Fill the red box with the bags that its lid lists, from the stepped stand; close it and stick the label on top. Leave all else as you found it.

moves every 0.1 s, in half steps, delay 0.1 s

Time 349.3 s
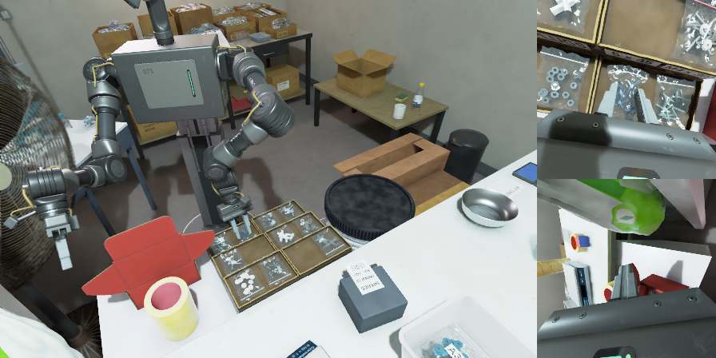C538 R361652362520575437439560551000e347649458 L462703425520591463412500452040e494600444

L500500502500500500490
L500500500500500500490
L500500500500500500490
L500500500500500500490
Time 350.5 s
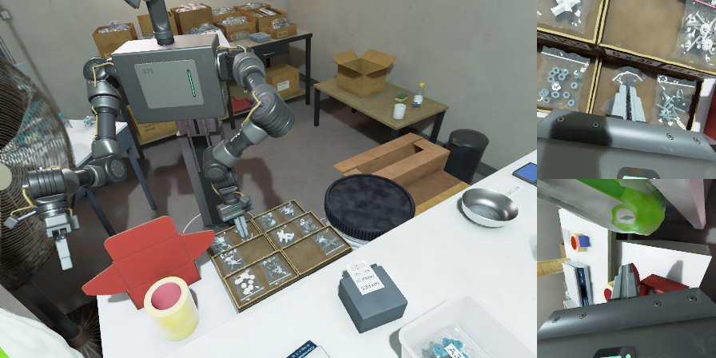C538 R361652362520575437439560551000e347649458 L462703425521591463412501452005e494600444

L497472504
L497442506
L495412505500500500490e501430496
L495406507500500500500e500422500
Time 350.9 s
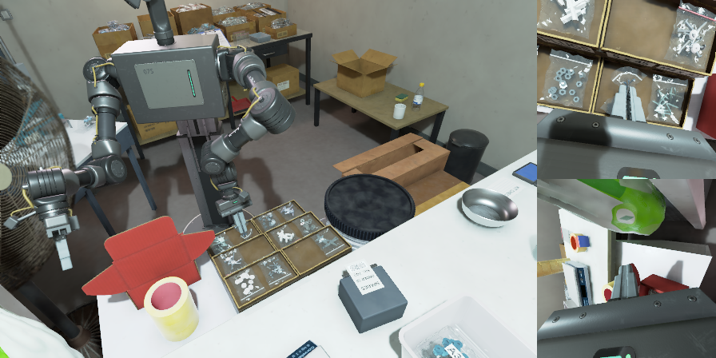C538 R361653361520575437439560551000e347649458 L461697425520591463412500453003e494597444

L484406499500502500500e494416501
L474414489498506502500
L460430474495518503500
L450450464493528507500
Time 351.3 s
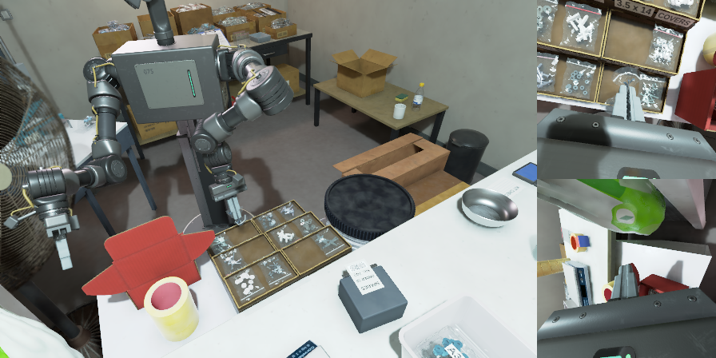C538 R361652362520575437439560551000e347649458 L458680425518590462411499455003e493582444

L439468454490536510500
L433476447490538512500
L427484444490530510500
L419490442492518511500
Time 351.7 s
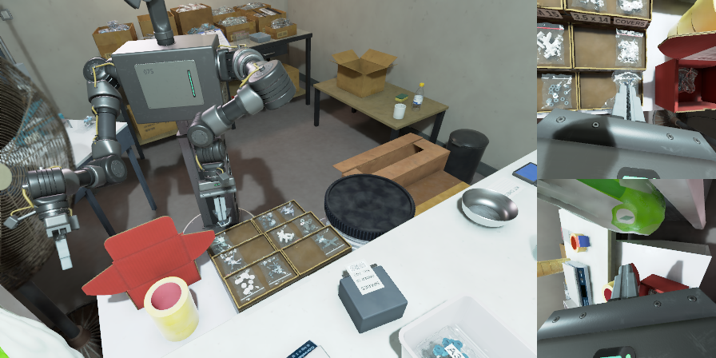C538 R361652362520575437439560551000e347649458 L447673416504589454403492476003e495579445

L409498440494500511500e440510483
L400504439496486509500
L396506438498478510500
L393508439498474510500
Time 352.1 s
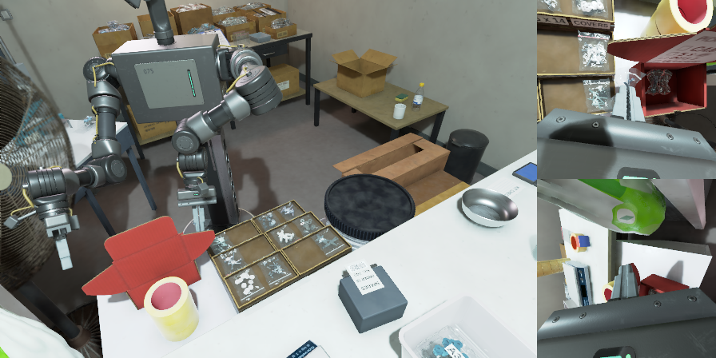C538 R361652361520575437439560551000e347649458 L430673404499587451404485475003e486581442

L395510440498474510500
L399510441496474509500
L408508446496476509500
L423506457499480508500
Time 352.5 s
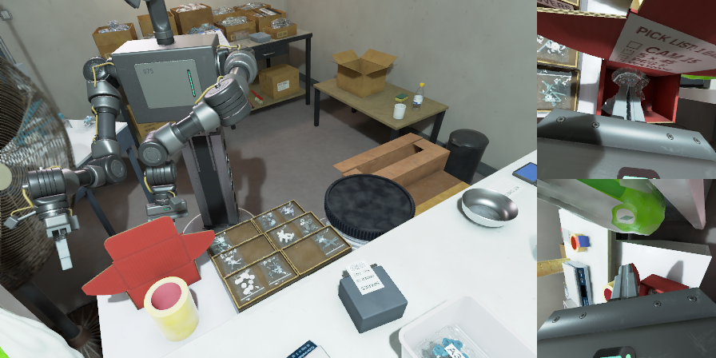C538 R361652361520575437439560551000e347649458 L410675393502587450411479460003e465586440

L452504475499488506500
hold
hold
hold
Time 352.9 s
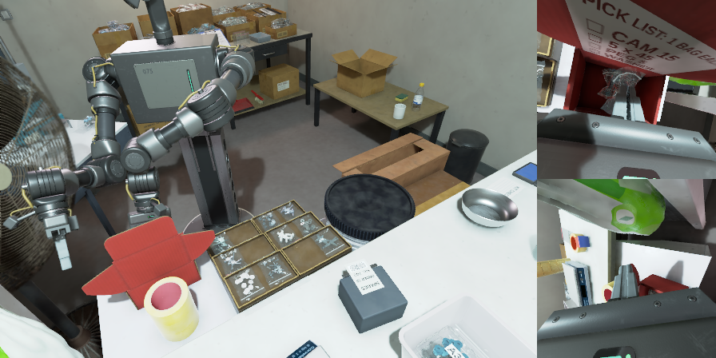C538 R361653361520575437439560551000e347649458 L402676388502587450414476454003e453590441

hold
L503530496505500497500
L505560493509500496500
L508586491511502494500
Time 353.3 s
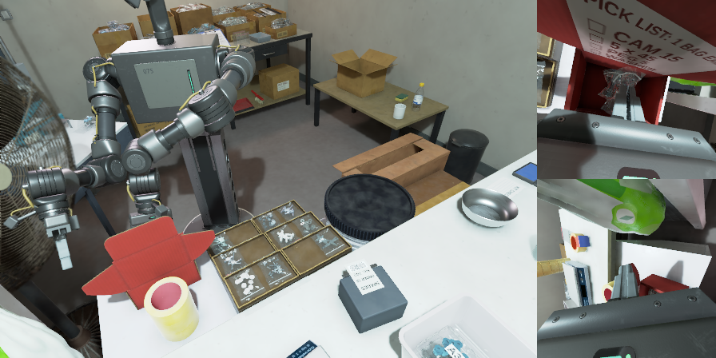C538 R361652362520575437439560551000e347649458 L403679388503587451414477454003e453591441

L508586489511502494500
L508578491
L503560494502500498540e474536509
L503536496500500500540e485518505
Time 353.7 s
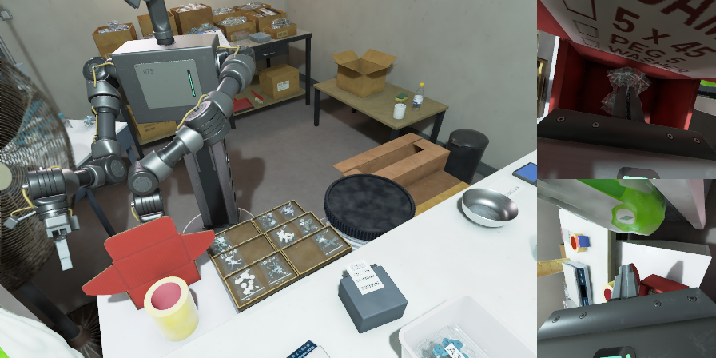C538 R361653361520575437439560551000e347649458 L404694386506590457413483453003e447602442

L500516500500500500540e493510503
L502506500500500500529
hold
hold
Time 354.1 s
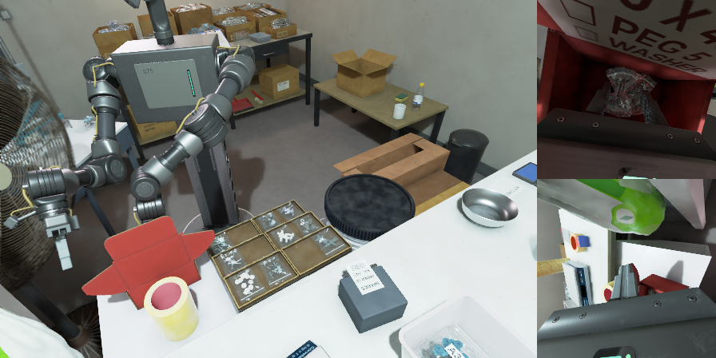C538 R361653362520575437439560551000e347649458 L404698386506590457413483453052e446605443

hold
hold
hold
hold
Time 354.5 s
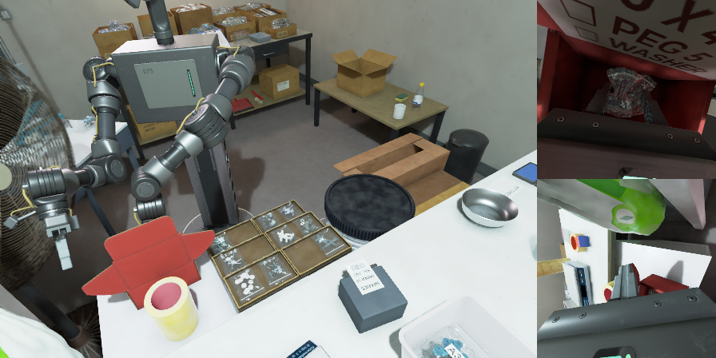C538 R361652362520575437439560551000e347649458 L404698386506590457413483453053e446605443

L498470502498500502500
L495440505495500503500
L495412507495500507500
L499408514495500507514
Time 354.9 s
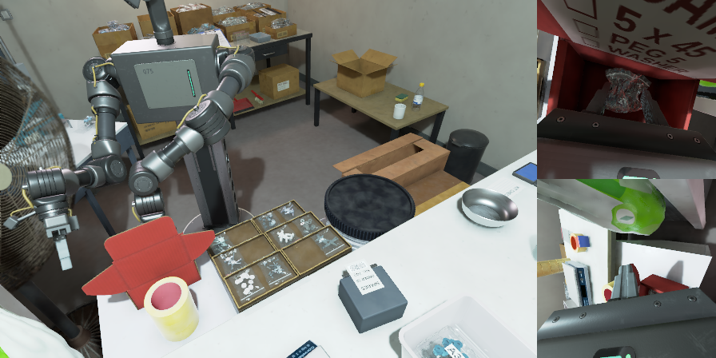C538 R361653361520575437439560551000e347649458 L404691386504589455413481454053e448601442

L520412522495504505500
L544428535496510501500
L575456546497516495500e593448493
L596480554499520494500e602460497
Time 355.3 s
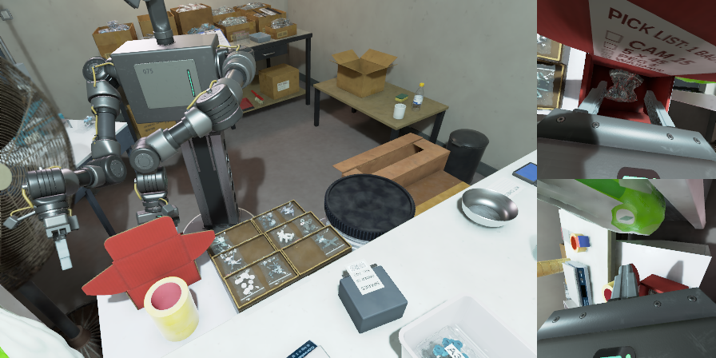C538 R361653361520575437439560551000e347649458 L408676391500588452412477458067e459590440

L607496559500520490500
L609498559500522490500
L607500561500522490500
L609500559500522490500
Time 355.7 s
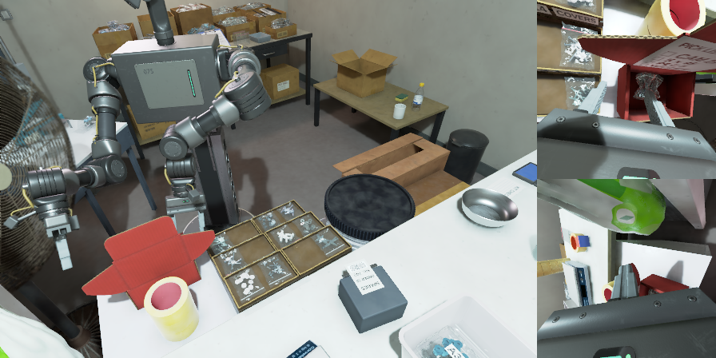C538 R361652361520575437439560551000e347649458 L427674402499587451406482470067e478583441

L609502557502522490500
L610504553501518492500e610492535
L614506546501508492500e603492539
L617508540501496492500e594496542
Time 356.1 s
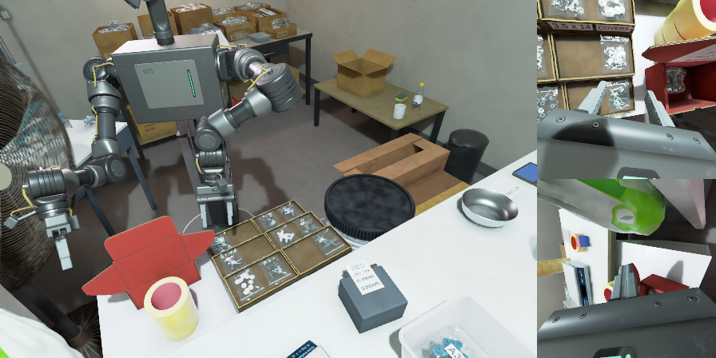C538 R361652361520575437439560551000e347649458 L448674412497587452402488483067e500581446

L620510534501488492500e586502542
L620512531501482492500e581502546
L621516527501480494500e577506547
L622516525501480494500
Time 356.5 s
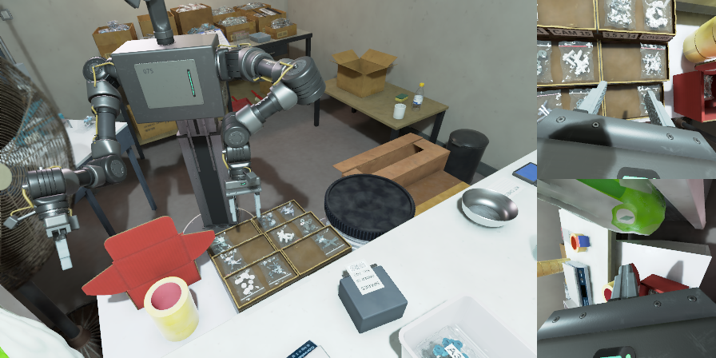C538 R361652361520575437439560551000e347649458 L467676418504588452403492477067e517581454

L622516523501480494500e584522562
L622514523501480492500e583530570
L622514523501480492500
L620514524501482492500
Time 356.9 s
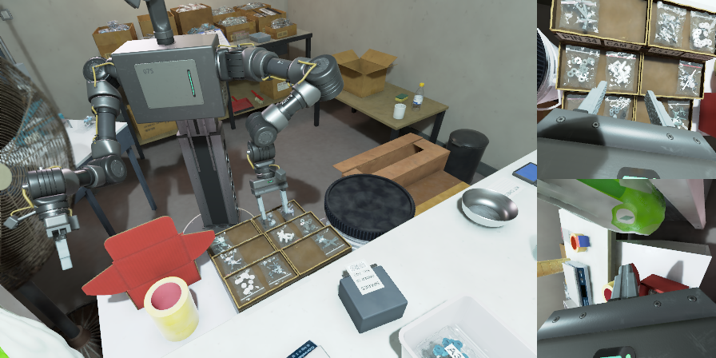C538 R361652361520575437439560551000e347649458 L490679423513588454407495464067e532585466

L610514522501482494500
L592512519501486496500
L557506511500490498500
L526502505500496498500
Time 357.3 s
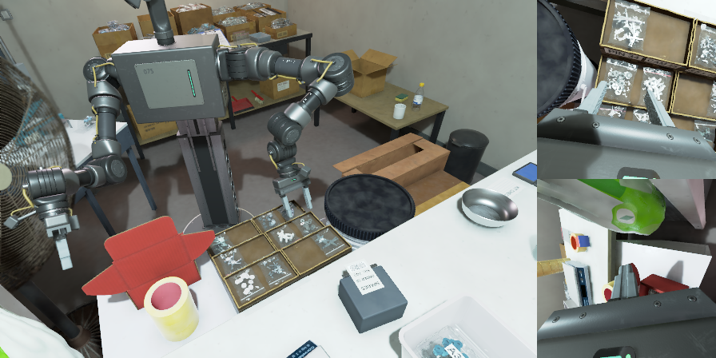C538 R361652362520575437439560551000e347649458 L513682427522587457412499453067e544588479

hold
hold
hold
hold
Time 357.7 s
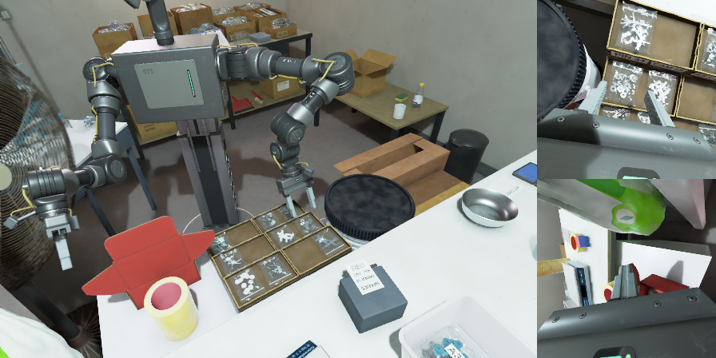C538 R361653361520575437439560551000e347649458 L514682428523587457412500452067e545589481

L504516491
L508534481
L511550476e494522487
L511552476
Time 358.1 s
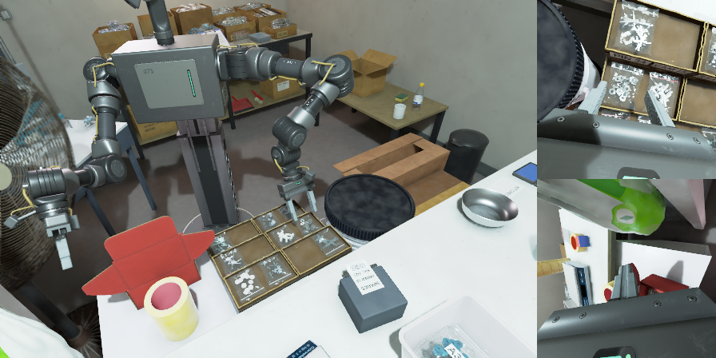C538 R361652362520575437439560551000e347649458 L515686426523587457412500452067e545590481

L507548485
L501542494500500500460
L500528500500500500460
L498516500500500500460e502516500
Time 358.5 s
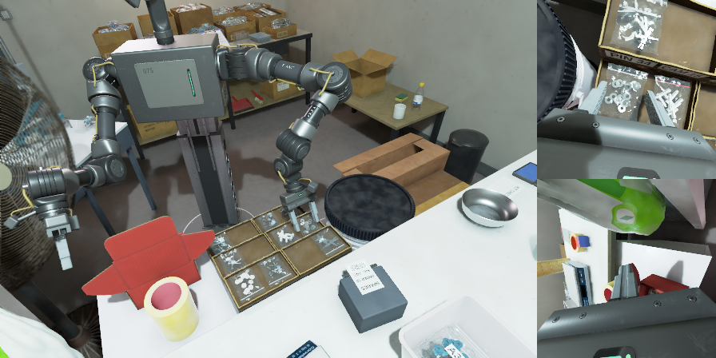C538 R361652362520575437439560551000e347649458 L516695423523587457412500452059e543595479

L500506500500500500490
L500502500500500500490
L500502500500500502490
L500502500500500502490
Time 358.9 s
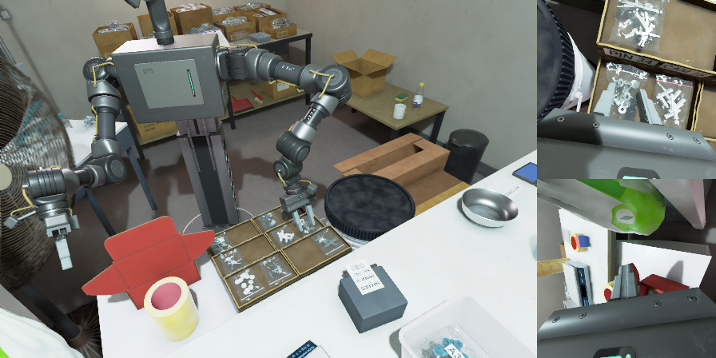C538 R361652362520575437439560551000e347649458 L516696423524587457412501452032e543597479

L500502502500500500490
L500502502500500500490
L500502500500500500490
L500502500500500502491
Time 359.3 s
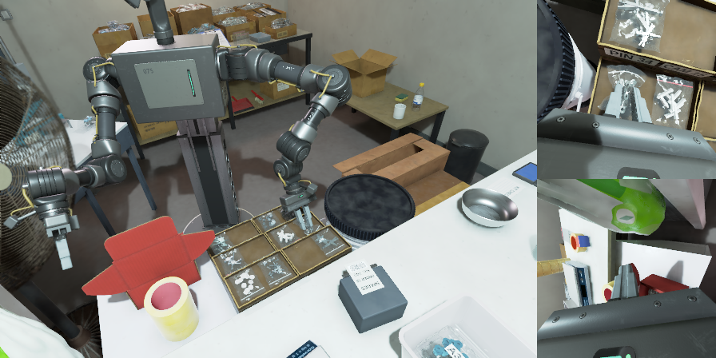C538 R361652362520575437439560551000e347649458 L516696423524587457412500452012e543597479

L498502500502500500494
L500502500502500500491
L500502500500500500492
L500502500500500502495
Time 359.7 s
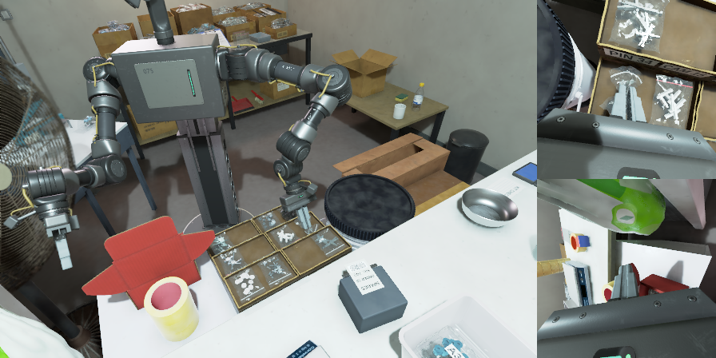C538 R361652362520575437439560551000e347649458 L516696423523587457412500452010e543597479

hold
hold
hold
L499476504
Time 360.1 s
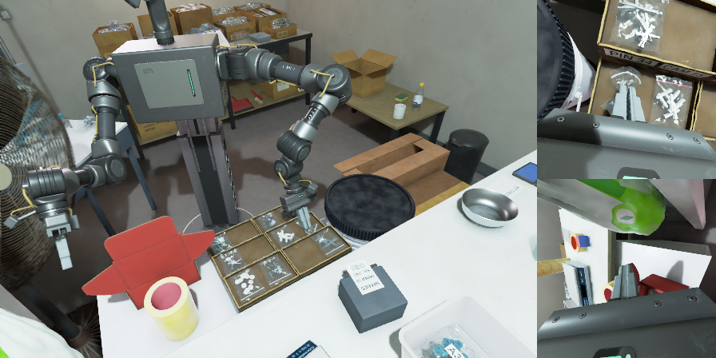C538 R361652362520575437439560551000e347649458 L516695423523587457412500452004e544597479

L495446507
L488420508
L474412507500502500500
L445422500500508500500
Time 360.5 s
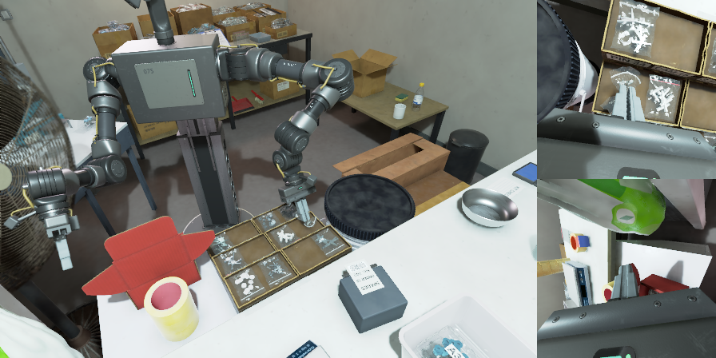C538 R361652361520575437439560551000e347649458 L515686424522588457412499453003e545593481

L412444492500514502500e460462452
L387468483499518504500e442474430
L377482481499520506500e436484429
L373488481499520508500e432492430
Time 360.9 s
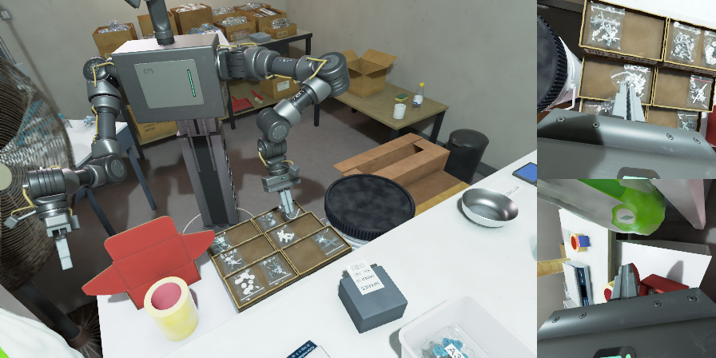C538 R361652362520575437439560551000e347649458 L499676422517588455408498460003e539586473

L375490483499520508500e427490434
L375490483499518508500
L375490481499520506500
L376490477499520506500
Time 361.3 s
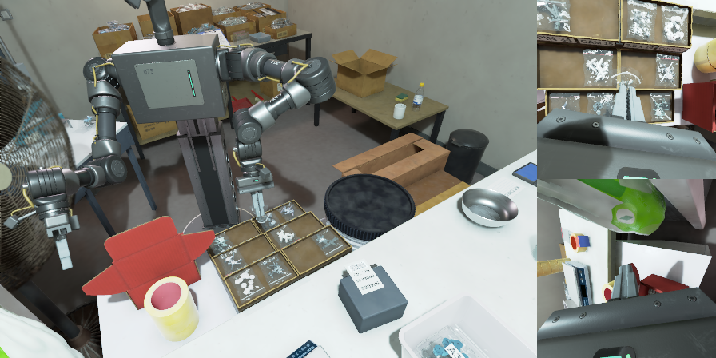C538 R361652362520575437438560551000e347649458 L475674419507588453404493472003e526584460

L376494475499518506500
L377496471499512508500
L382498466499504508500e403502453
L384498458499494508500e392502456
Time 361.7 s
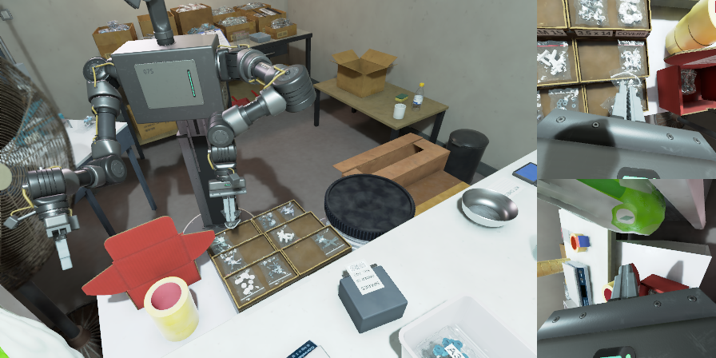C538 R361652362520575437439560551000e347649458 L452673413499588452402489482003e510584450

L389502453499486508500e387504461
L390504447499482508500
L392508445499480508500
L395506444497480507500
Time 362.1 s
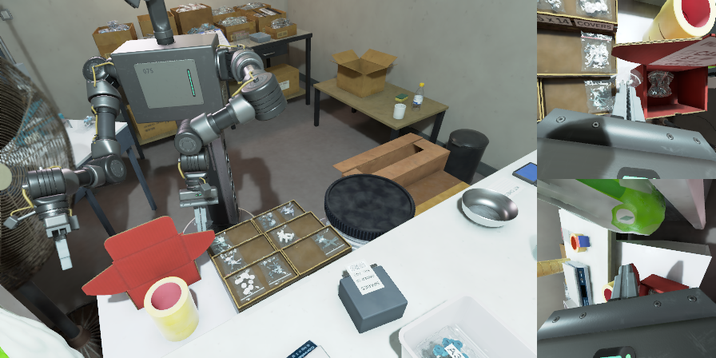C538 R361652361520575437439560551000e347649458 L434673405499587451404485475003e489585443

L396506444497480507500
L397506442499480508500
L397506442499480508500
L406506448499482508500
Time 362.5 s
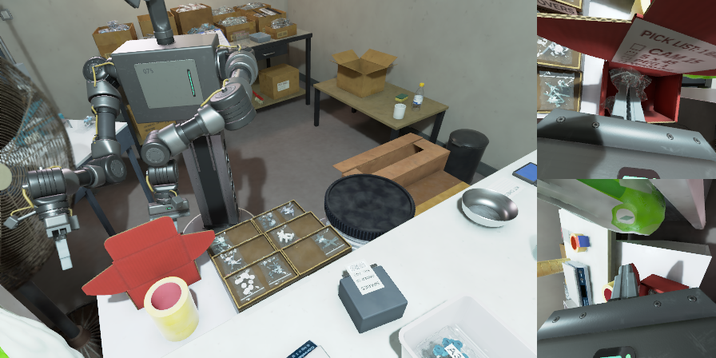C538 R361652362520575437439560551000e347649458 L412675393501587451410480462003e468590440

L421506457497484507500
L452502473
hold
hold
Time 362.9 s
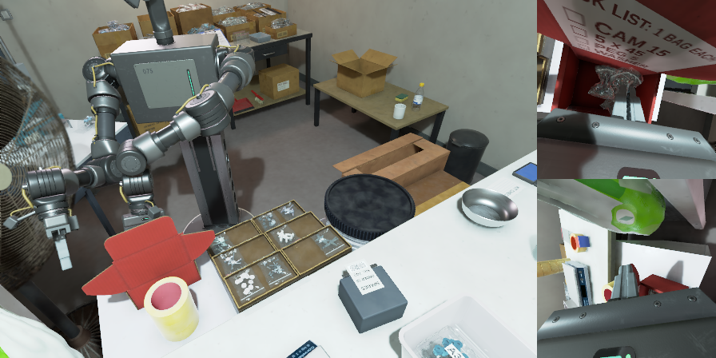C538 R361653361520575437439560551000e347649458 L398676386502587450414476454003e450594441

hold
hold
hold
hold
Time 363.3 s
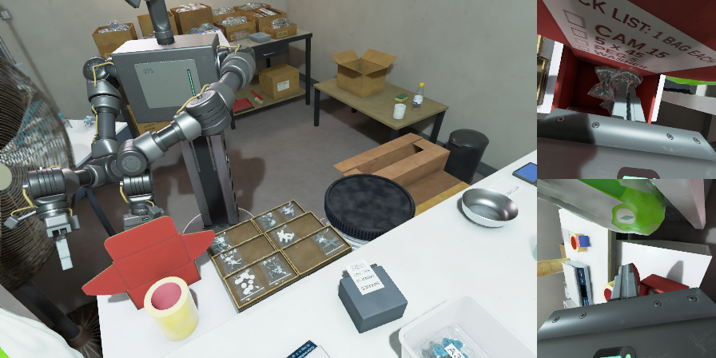C538 R361652361520575437439560551000e347649458 L398676386502586450415475454003e450594441

L500500500
hold
hold
L498500500
hold
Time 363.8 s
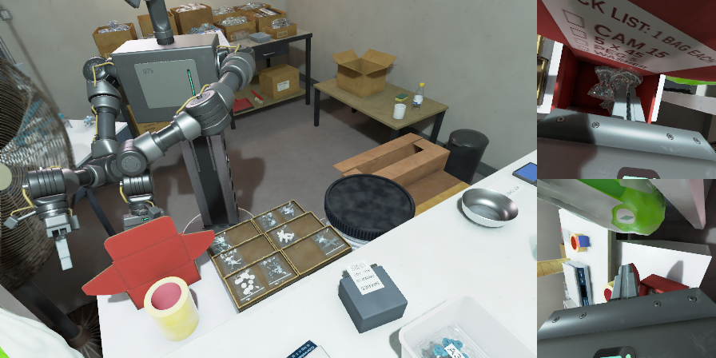C538 R361652362520575437439560551000e347649458 L398676386502586450414476454003e450594441

hold
L503526496502500500500
L503554494504500501500
L504578491507502503500
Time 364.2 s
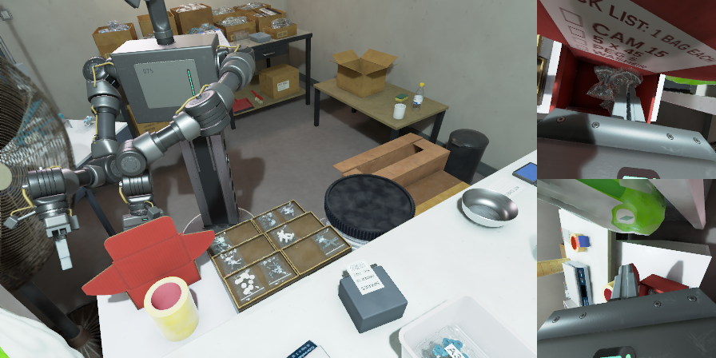C538 R361652362520575437439560551000e347649458 L398677385502587450415476454003e449594441

L502582490507502505500e491548506
L506572491
L505556495502500500540
L503532496500500500540
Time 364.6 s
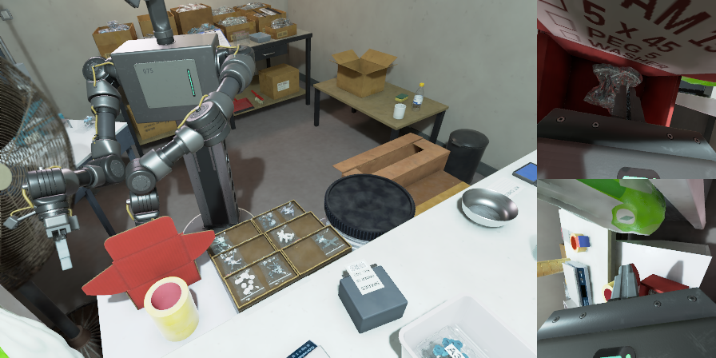C538 R361652361520575437439560551000e347649458 L399692384500589454415476454003e447603443

L500516500500500500540
L500504498500500500539
L500502500500500500500
hold
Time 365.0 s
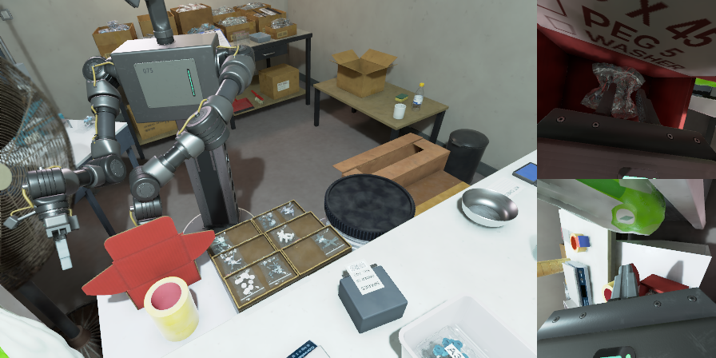C538 R361652361520575437439560551000e347649458 L399696383500589454415476454042e446607443

hold
hold
hold
hold
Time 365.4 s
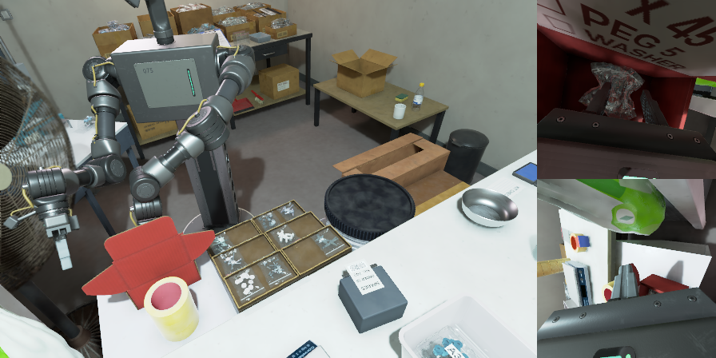C538 R361652362520575437439560551000e347649458 L399696383500589454415476454052e446607443

hold
hold
L502498502
hold
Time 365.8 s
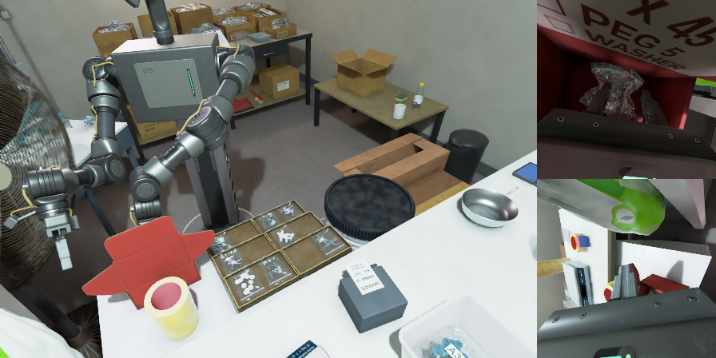C538 R361652361520575437439560551000e347649458 L399696383500589454415476454052e446607443

hold
L500500500
hold
hold
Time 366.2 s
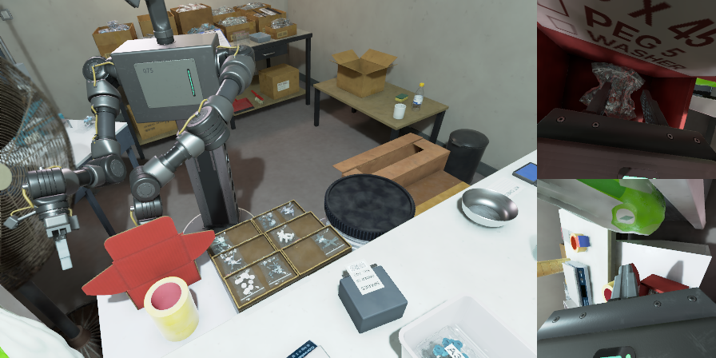C538 R361652361520575437439560551000e347649458 L399696383500589454415476454052e447607443

hold
hold
hold
hold
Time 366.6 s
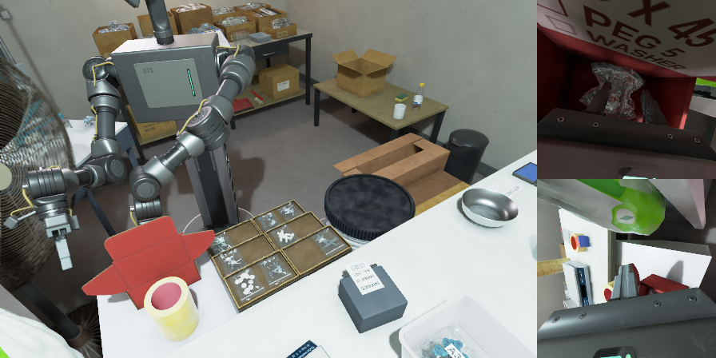C538 R361652361520575437439560551000e347649458 L399696383500589454415476454052e446607443

hold
hold
hold
hold
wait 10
